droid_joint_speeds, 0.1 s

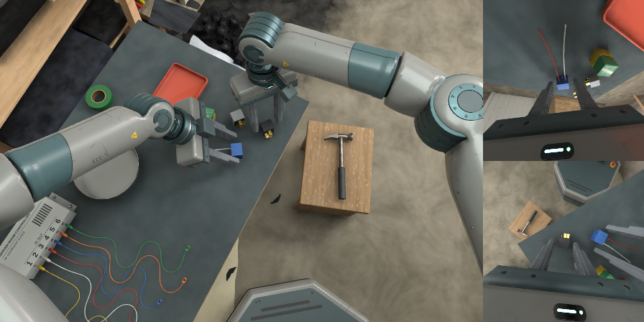R joints 91 4 -97 62 -78 93 -136, 658 20 34, -20 -6 -98, -24 97 -1, 48. L joints 106 38 -125 101 -51 41 -57, 605 112 36, -4 -54 -84, 100 -7 0, 50. Torso joints 607. Camera 322 140 880, 28 -5 -96, -17 -99 1

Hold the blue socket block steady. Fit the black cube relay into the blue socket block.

[-0.05, 0.00, -0.02, -0.01, -0.03, -0.04, -0.01, 0.62, -0.05, -0.02, -0.01, -0.01, -0.03, -0.05, 0.01, 0.61, 0.000]
